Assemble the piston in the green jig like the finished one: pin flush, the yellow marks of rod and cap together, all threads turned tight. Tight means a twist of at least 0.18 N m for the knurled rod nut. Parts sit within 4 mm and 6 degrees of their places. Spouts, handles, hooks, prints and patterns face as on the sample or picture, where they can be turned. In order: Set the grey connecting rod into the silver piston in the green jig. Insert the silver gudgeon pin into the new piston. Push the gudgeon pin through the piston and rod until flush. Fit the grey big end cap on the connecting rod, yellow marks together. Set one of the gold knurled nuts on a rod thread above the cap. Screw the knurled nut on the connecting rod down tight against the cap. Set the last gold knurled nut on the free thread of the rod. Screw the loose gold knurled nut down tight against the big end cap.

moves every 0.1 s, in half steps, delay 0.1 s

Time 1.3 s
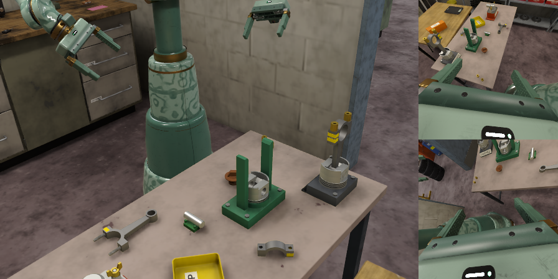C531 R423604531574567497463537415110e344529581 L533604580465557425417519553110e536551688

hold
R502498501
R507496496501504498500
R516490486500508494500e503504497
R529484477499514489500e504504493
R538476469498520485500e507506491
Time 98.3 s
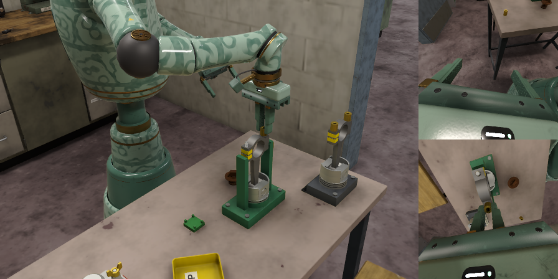C531 R528631480500600499447501585016e461570453 L507671627549557434414519452110e422610695

R498500500500608498500
R498500500500610498500
R500500500500610500500
R500500500500608500500
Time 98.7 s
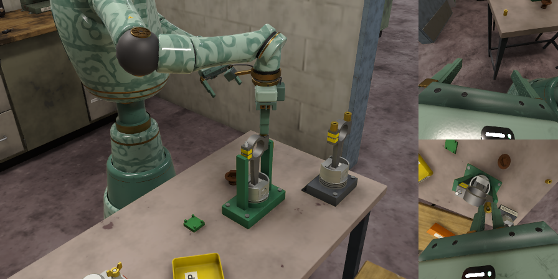C531 R527632480500600499526501597016e461569453 L506671627549557434414519452110e422610695

R500500500500610498500
R498500500500610498500
R498500500500610498500
R500500500500610500500
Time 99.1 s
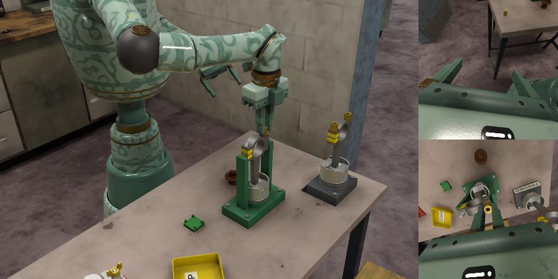C531 R527632480501600499589500546016e461568453 L506671627549557434414519452110e422610695

R500500500500610500500
R498500500500602500500
R498500500500564500500
R498500500500522500500
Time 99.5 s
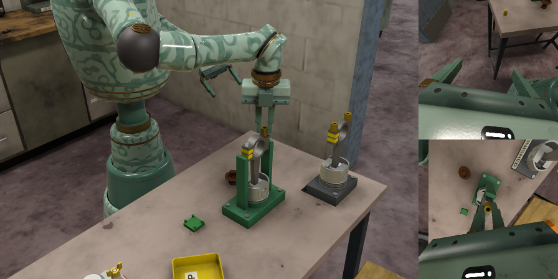C531 R528632480500600499598499480016e461567453 L506671627549557434414519452110e422610695

hold
hold
R498500500500500500511
hold
hold
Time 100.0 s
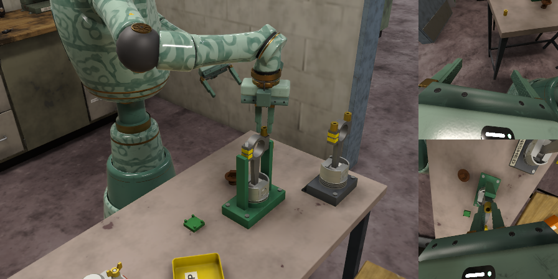C531 R527632480501600499598499479027e461567453 L506671627549557434414519452110e422610695

hold
hold
R500498500
R500496500500494500500
R500498500500456500500
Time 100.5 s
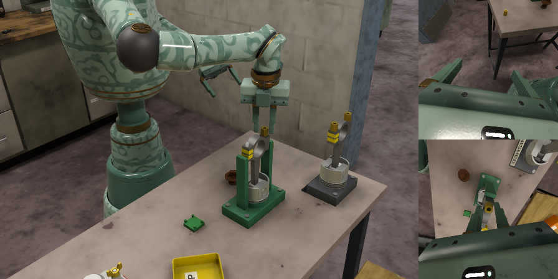C531 R527632480500600499598499481027e461567453 L506671627549557434414519452110e422610695

R500498500500416502500
R500500500500398502500
R500500500500394502500
R500500500500394500500
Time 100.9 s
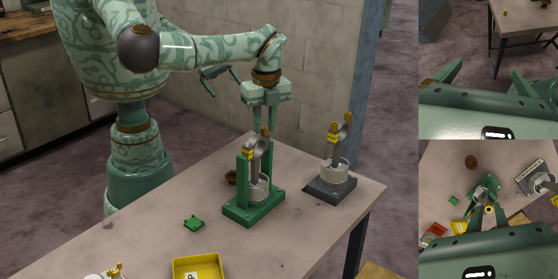C531 R527632480500600499588500548027e461568453 L506671627549557434414519452110e422610695

R500498500500394500500
R498498500500394502500
R498500500500394502500
R500500500500394502500
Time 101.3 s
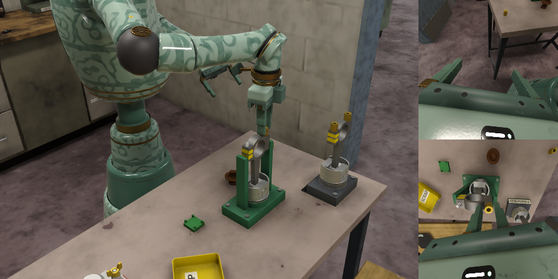C531 R527631480500600499528501596027e461569453 L506671627549557434414519452110e422610695

R500500500500392500500
R500498500500394500500
R498500500500396502500
R500500500500394502500
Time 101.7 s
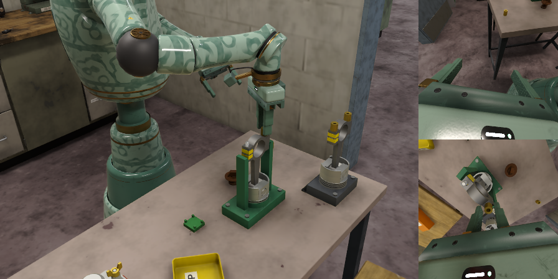C531 R527631480500600499460501592027e461569453 L506671627549557434414519452110e422610695

R500500500500392502500
R500500500500394500500
R500498500500396500500
R498498500500394502500
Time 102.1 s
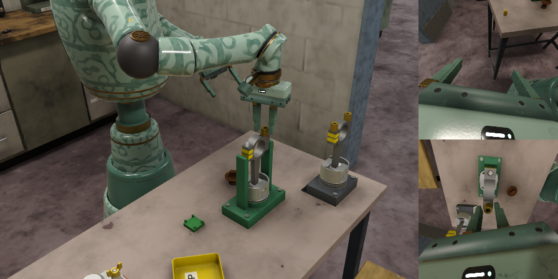C531 R527631480500600499403501526027e460571453 L506671627549557434414519452110e422610695

R498500500500394502500
R500500500500396500500
R500500500502394500500
R500498500500394502500
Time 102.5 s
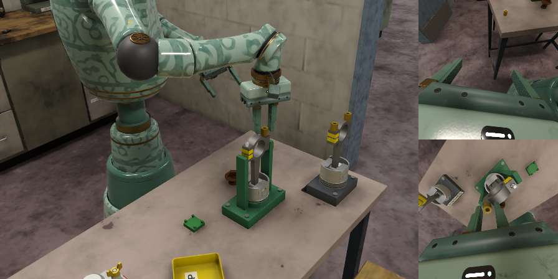C531 R527631480501600499414500450027e460572454 L506671627549557434414519452110e422610695

R500500500500394502500
R500500500500394500500e497514503
R500500500500394500500
R498498500500394502500
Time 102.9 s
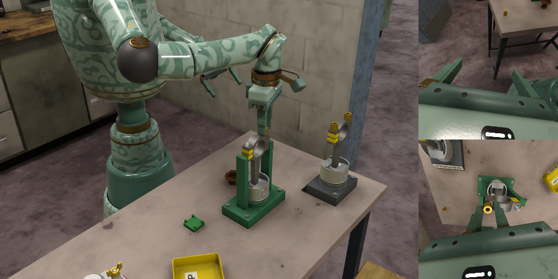C531 R528632480500600499476499403027e460574454 L506671627549557434414519452110e422610695

R498498500500402502500
R500500500500438500500
hold
hold
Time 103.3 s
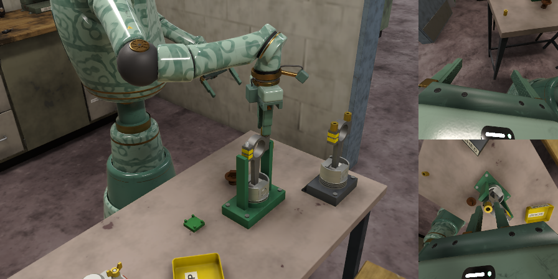C531 R528631480500600499522499403027e460575455 L506671627549557434414519452110e422610695

hold
R498500500500500500474
hold
R500498500
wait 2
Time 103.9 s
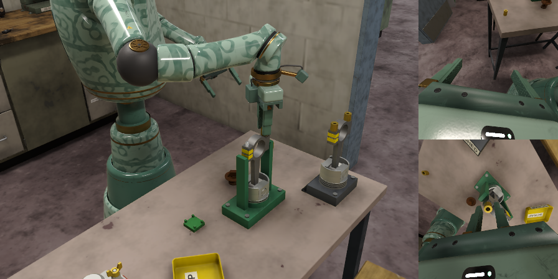C531 R527631480500600499522499403027e460575455 L506671627549557434414519452110e422610695

hold
hold
hold
R500500500500524500500
R500500500500566500500
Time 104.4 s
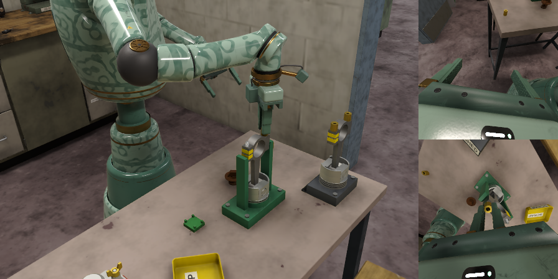C531 R527631480500600499520499402017e460575455 L506671627549557434414519452110e422610695

R500500500500596500500
R498500500500604498500
R498500500500604498500
R500500500500606498500
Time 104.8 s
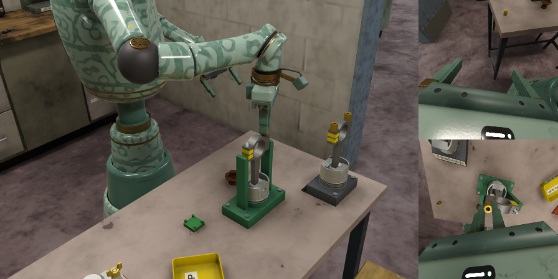C531 R527631480500600499462499408017e460574454 L506671627549557434414519452110e422610695

R500500500500606500500
R500500500500606500500
R500500500500606498500
R498500500500608498500
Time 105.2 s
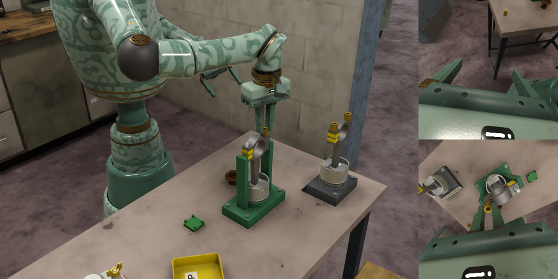C531 R528631480500600499404500471017e461572454 L506671627549557434414519452110e422610695

R498500500500606498500
R500500500500606500500
R500502500500606500500
R500500500500606498500
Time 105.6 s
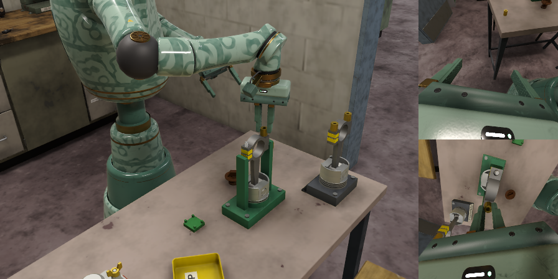C531 R528631480500600499412500548017e461571453 L506671627549557434414519452110e422610695

R498500500500606498500
R500500498500608500500
R500500498500608500500
R498500500500606500500
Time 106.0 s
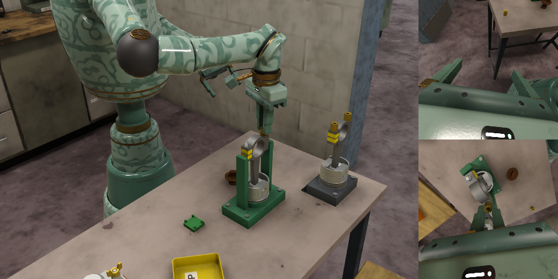C531 R528631480500600499473501596017e461569453 L506671627549557434414519452110e422610695

R498500500498606498500
R498500500498604500500
R500500498500606500500
R498500498500606500500
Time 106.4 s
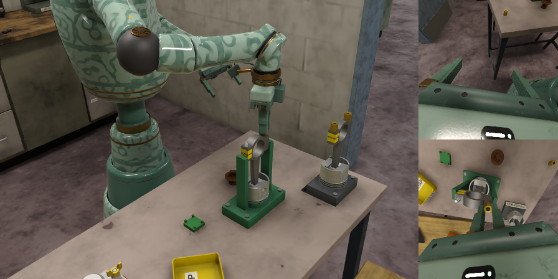C531 R528632480501600499541501591017e461569453 L506671627549557434414519452110e422610695

R498500500500608500500
R498500500498606500500
R498500500498606500500
R498500500500604500500
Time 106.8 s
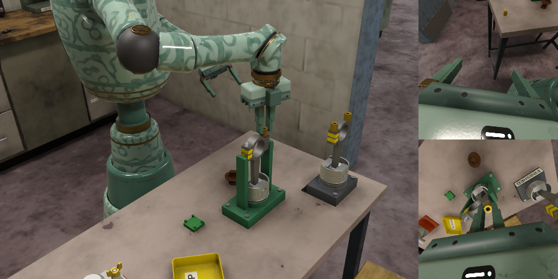C531 R528632480501600499594500535017e461568453 L506671627549557434414519452110e422610695

R498500500500582500500
R498500500500542500500
hold
hold
